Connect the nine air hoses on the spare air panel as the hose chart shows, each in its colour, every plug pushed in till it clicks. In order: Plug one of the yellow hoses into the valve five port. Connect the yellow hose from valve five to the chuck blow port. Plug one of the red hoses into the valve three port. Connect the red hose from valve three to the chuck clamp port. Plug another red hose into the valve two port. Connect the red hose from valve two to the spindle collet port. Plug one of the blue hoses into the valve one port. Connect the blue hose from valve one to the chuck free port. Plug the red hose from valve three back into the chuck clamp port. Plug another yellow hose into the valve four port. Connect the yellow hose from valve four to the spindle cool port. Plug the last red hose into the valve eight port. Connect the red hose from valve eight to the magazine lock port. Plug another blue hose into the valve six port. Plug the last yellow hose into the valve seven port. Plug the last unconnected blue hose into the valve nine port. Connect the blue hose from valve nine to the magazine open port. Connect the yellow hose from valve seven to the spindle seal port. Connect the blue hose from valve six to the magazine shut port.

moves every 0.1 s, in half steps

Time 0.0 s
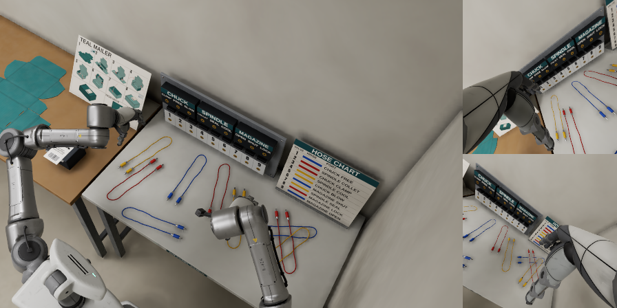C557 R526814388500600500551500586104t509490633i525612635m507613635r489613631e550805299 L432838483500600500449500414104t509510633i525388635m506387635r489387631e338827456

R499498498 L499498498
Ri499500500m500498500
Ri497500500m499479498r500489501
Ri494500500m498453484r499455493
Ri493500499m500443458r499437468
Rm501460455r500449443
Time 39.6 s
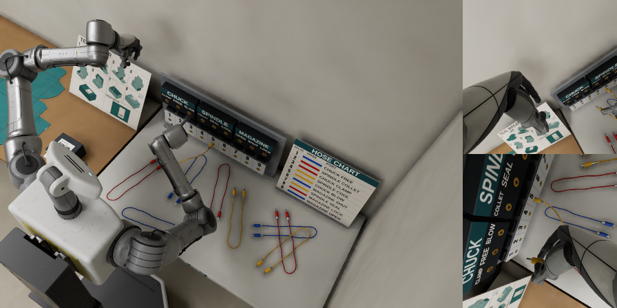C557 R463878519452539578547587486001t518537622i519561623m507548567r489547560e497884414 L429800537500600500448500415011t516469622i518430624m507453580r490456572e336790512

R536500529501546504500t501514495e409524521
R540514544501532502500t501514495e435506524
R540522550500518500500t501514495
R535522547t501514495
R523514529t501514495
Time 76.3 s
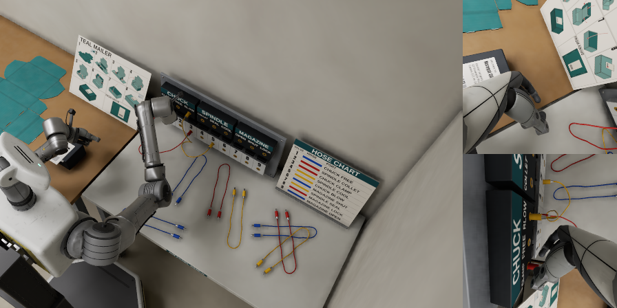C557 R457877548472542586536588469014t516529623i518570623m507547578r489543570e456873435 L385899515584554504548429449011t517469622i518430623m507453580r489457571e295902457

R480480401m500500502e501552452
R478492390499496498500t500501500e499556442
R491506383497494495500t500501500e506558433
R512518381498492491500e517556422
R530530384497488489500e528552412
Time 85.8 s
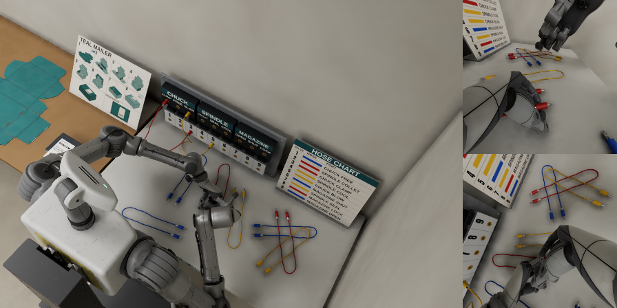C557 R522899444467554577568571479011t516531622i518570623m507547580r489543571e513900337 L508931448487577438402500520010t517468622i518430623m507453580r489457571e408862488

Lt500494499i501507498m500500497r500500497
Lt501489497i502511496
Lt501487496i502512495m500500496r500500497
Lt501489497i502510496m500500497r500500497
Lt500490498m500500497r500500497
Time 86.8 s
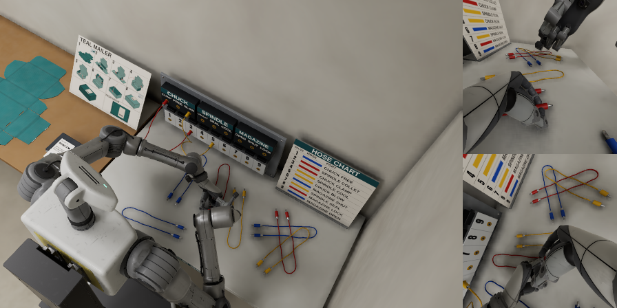C557 R522899444467554577568571479011t516531622i518570623m507547580r489543571e513900337 L508931448487577438402500520000t518461621i519438622m507453571r489456562e408862488

L490448512501488504500t501491497i502509496m500499498r500499498
L484424520502482507500t500492498i501508497m500499498
L479410525502474509500t500491497i501509496m500499499r500498499e464414556
L469410531500462515500t501489496i502511495m500499499e455398558
L457418534497452518500t501488496e442402552
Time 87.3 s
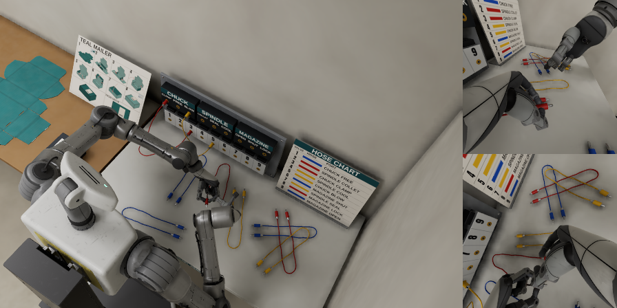C557 R522899444466554577568571479011t516531622i518570623m507547580r489543571e513900336 L504913454495577437400492499001t518461621i519438622m507452568r489453560e399843500

L450434532495446519500t501488496i502512495e425444538
L446448529493444519500t501488496
L446460529493444519500t501487496i502513494
L446464529491444518500t501487496
L448466531489444518500t501487495
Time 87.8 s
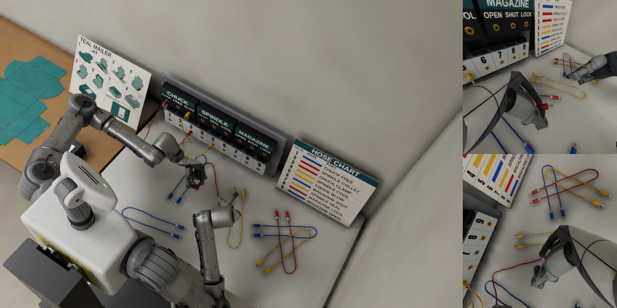C557 R522899444466554577568571479011t516531622i518570623m507547580r489543571e513900336 L492899462514575435416475453000t518461622i519438623m507451568r489453560e378839506

L448468531487442517500t501487495
L449472534486444515500t501487495
L449476534484444514500t501487495
L451482536482444514500t501487495e451502497
L452488539482444514500t501487495
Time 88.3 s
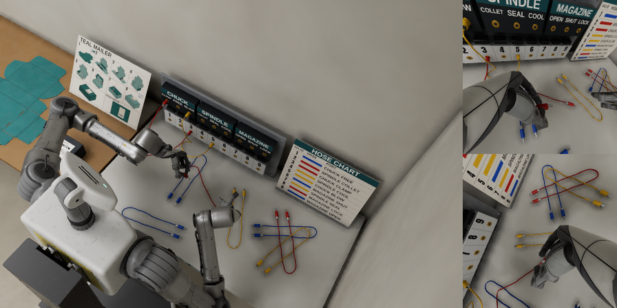C557 R522899444467554577568571479011t516531622i518570623m507547580r489543571e513900336 L479892471537569439453457423000t518461622i519438623m507451568r489453560e362842505

L453494541480444511500t501487495
L453500543479444509500t501487495
L455504544478444506500t501487495
L456510546478444504500t501487495e456512488
L456516548477444502500t501487495
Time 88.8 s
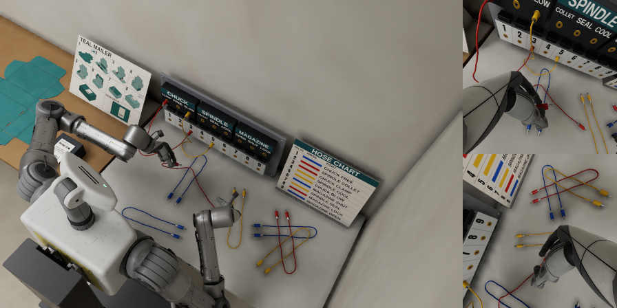C557 R522899444467554577568571479011t516531622i518570623m507547580r489543571e514900337 L469891483562562451497440420000t518461622i519438623m507451568r489453560e349845503

L458522548477446500500t501487495
L459528551478446498500t501487495
L463532552476446496500t501487495e461564460
L465534553477446492500t501487495e465596440
L465536553480444490500t501487495e473614426
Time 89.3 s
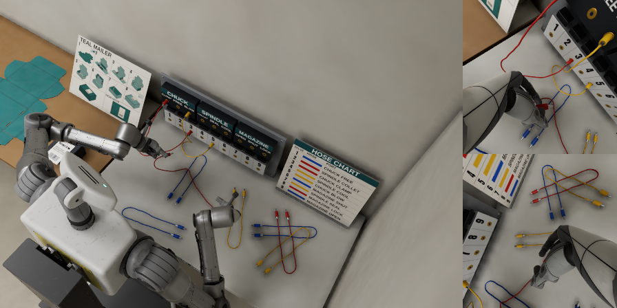C557 R522899444467554577568571479011t516531622i518570623m507547580r489543571e513900337 L460898498582551475529424442000t518461622i519438623m507451568r489453560e338858493

L462538554480444488500t501488495e482618414
L466540555483444487500t501488495e497620406
L477540562485448486500t501488495e521616402
L491540570487454486500t501488495e548606409
L512534576492468490500t501488495e571580437
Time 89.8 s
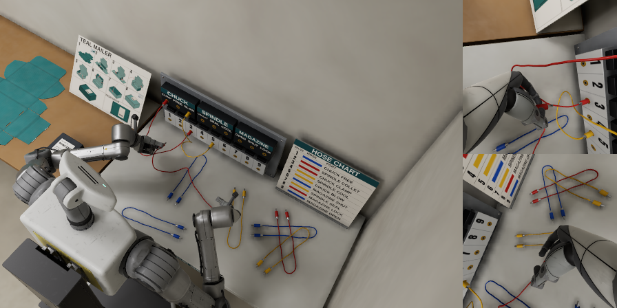C557 R522899444467554577568571479011t516531622i518570623m507547580r489543571e514900337 L453907516592539508540413471000t518461621i519438623m507451568r489453560e339886471

L531528575499484496500t501488496e586554466
L540520571t501488496e595534485
L542518566502496501500t501487496e593522494
L540514559t501487495e575506508
L533512546t501487495
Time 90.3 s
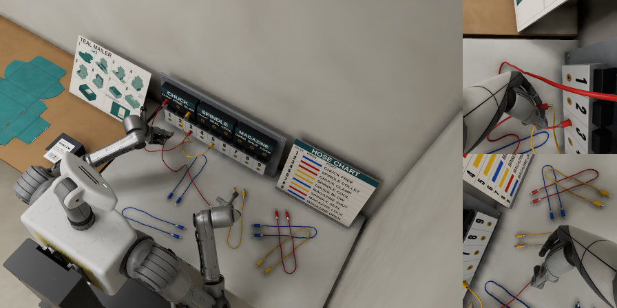C557 R522899445467554577568571479011t516531622i518570623m507547580r489543571e514901337 L462913535592537514540412476000t518461622i519438623m507451568r489453560e360894467

L518504526t501487495
L508498508t501487495
Lt501489496i502511495
Lt500493498i501507497
Lt500495499i501506498
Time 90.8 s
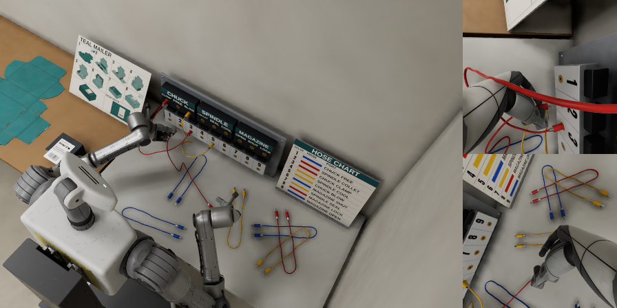C557 R522899444467554577568571479011t516531622i518570623m507547580r489543571e514901337 L465914538592537515540412475001t518461622i519438623m507451568r489453560e363894469

Lt500495498
Lt500494498
L501498498t500494498
hold
hold
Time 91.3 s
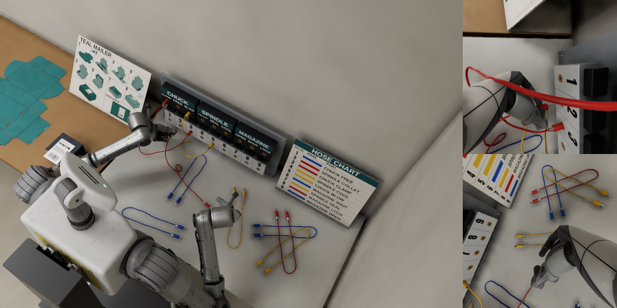C557 R522899444467554577568571479011t516531622i518570623m507547580r489543571e514901337 L465914538592537515540412475001t518462622i519437624m507451568r489453560e364894469

hold
hold
hold
hold
hold
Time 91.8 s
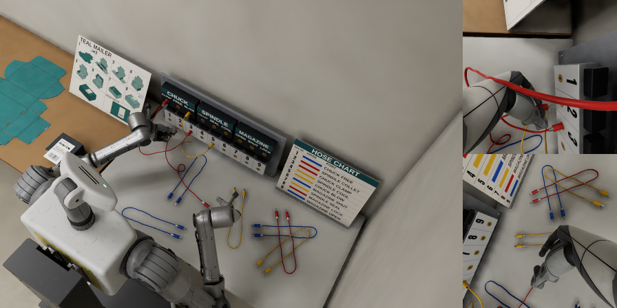C557 R522899444467554577568571479011t516531622i518570623m507547580r489543571e514901337 L465914538592537515540412475001t518462622i519437624m507451568r489453560e364894469

L501498502498498501500t501493497i502508496
L506496508495496503500t501488496i502512494m500500501r500500501
L509496513495494503500t501486495i502514493
L507496512495492503500t501486495
L506496510t501486495i503514493m500500499r500500499
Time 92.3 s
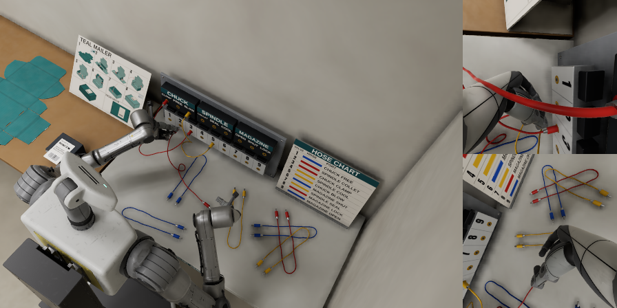C557 R522899444467554577568571479011t516531622i518570623m507547580r489543571e514901337 L467914541590540518543412481000t518461622i519438623m507451568r489453561e367892471

L506496510t501486495
L506498508t501486495
L506498508t501486495
L504500507t501486495
L504498507t501486495
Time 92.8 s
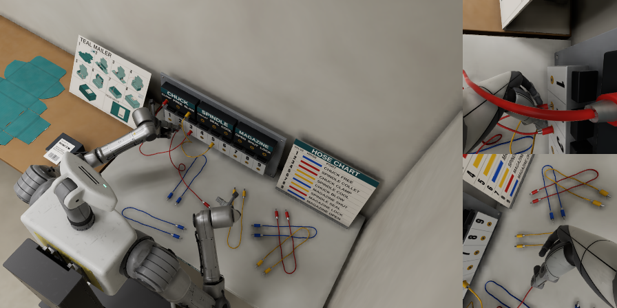C557 R522899444467554577568571479011t516531622i518570623m507547580r489543571e514901337 L468914543590540518543412481000t518461622i520439623m507451567r489453560e370891472

Lt502484493i502514492
L501498504t502481492i502517490
Lt503479490i502520488
Lt503476488i501523485
Lt504473486i504525483
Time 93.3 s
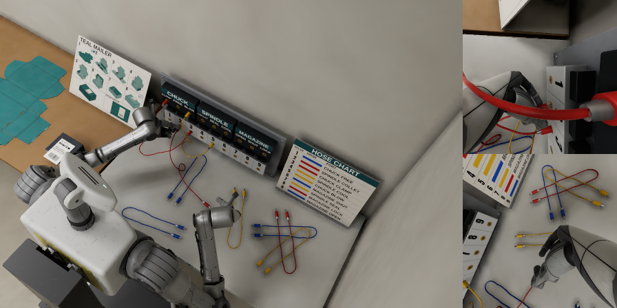C557 R522899444467554577568571479011t516531622i518570623m507547580r489543571e514901337 L469914544590540518543412481000t518461622i520439623m507451567r489453560e370891472

Lt504470484i506527481
Lt504470484
Lt504470484
Lt504470484
L498498506t504470484
L499496510t504470484
